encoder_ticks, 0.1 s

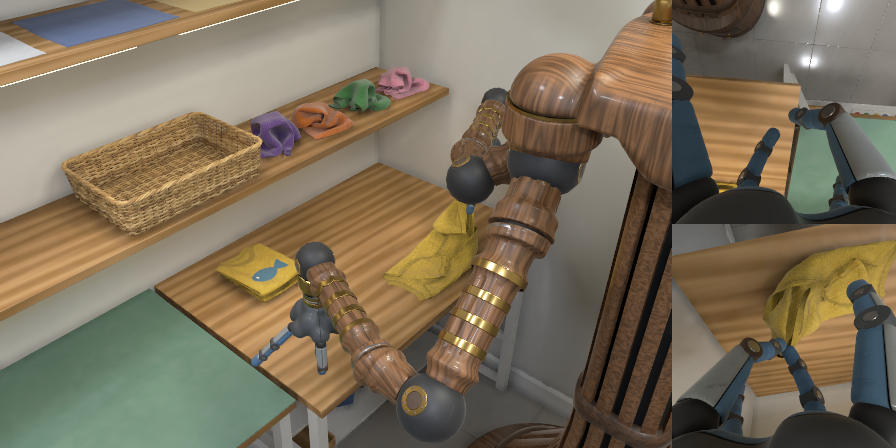R joints -56 63 103 124 -50 -94 -105, 565 -289 206, 18 6 -98, 79 59 18, 0, tips 0 -9 179, 116 0 177, 1 9 180, -115 0 177. L joints -77 -51 72 121 48 -97 -17, 441 455 119, 0 0 -100, -77 63 0, 26, tips 0 23 179, 146 0 157, 0 -23 179, -146 0 158. Torso joints 460. Base. Camera -354 1166 1196, 60 -58 -55, -71 -70 -3
1408,2770,3219,3459,1477,974,849,0,0,-9,179,116,0,177,1,9,180,-115,0,177,1171,1473,2864,3421,2589,950,1849,26,0,23,179,146,0,157,0,-23,179,-146,0,158,460,0,0,2048

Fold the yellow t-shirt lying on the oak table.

1393,2787,3223,3473,1465,998,917,0,0,23,155,116,0,177,0,-38,139,-116,0,177,1171,1473,2864,3421,2589,950,1849,26,0,23,179,146,0,157,0,-23,179,-146,0,157,460,0,0,2048
